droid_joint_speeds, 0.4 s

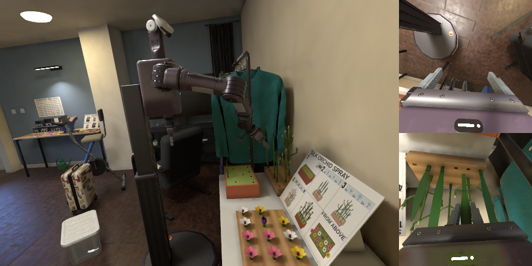R joints 75 21 -110 81 -38 -42 139, 611 -58 224, 63 0 -78, 1 100 0, 24. L joints 50 121 -134 137 -11 -28 74, 46 365 210, 0 0 -100, 0 100 0, 110. Torso joints 922. Base. Camera 101 -1103 614, 11 97 -24, 99 -14 -10

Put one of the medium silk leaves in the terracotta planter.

[-0.26, -0.18, 0.33, 0.22, -0.55, -0.51, 0.46, 1.00, 0.01, -0.01, -0.01, -0.01, 0.01, 0.00, 0.00, 0.00, 0.003, 0.000, 0.000, 0.000]
